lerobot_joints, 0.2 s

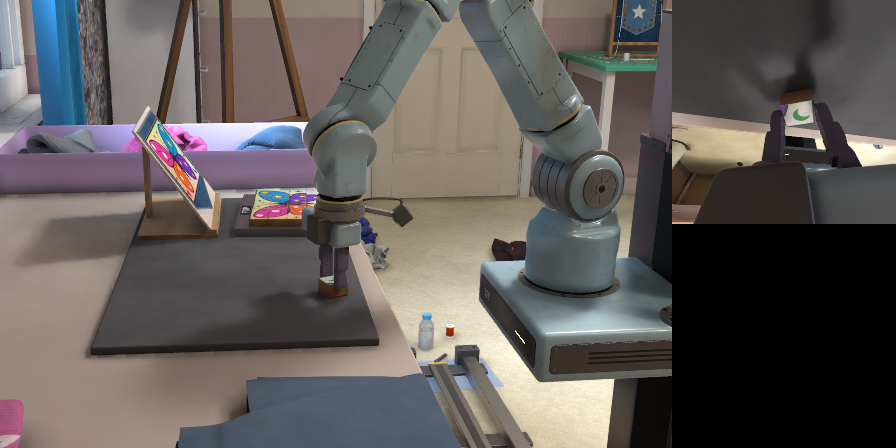R joints -15 29 12 114 -21 45 0, 475 186 42, 0 0 -100, 37 -93 0, 31. Torso joints 375. Camera 625 1346 482, -12 -95 -30, -99 12 1
{"j1.pos": -14.9, "j2.pos": 28.6, "j3.pos": 12.1, "j4.pos": 113.9, "j5.pos": -20.7, "j6.pos": 44.6, "j7.pos": -0.4, "grip.pos": 43, "t1.pos": 374.7}

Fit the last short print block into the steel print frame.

{"j1.pos": -14.3, "j2.pos": 26.3, "j3.pos": 12.6, "j4.pos": 112.8, "j5.pos": -21.0, "j6.pos": 48.6, "j7.pos": -2.5, "grip.pos": 37, "t1.pos": 374.7}
